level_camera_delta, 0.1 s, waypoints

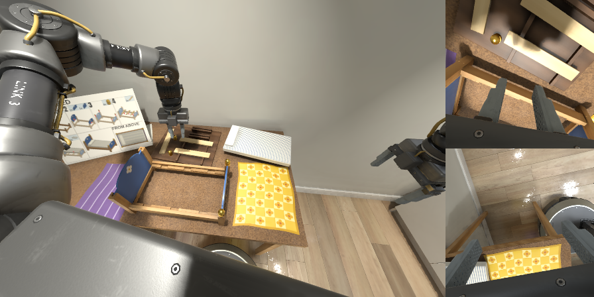R 486 394 207, 0 100 0, -8 0 -100, 110. L -199 466 465, -6 99 -13, 99 7 8, 36. Base. Camera 637, 0 77 64, 100 0 0

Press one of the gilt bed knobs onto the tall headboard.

R500500501500500500500 L473500550507482499500 B500500500
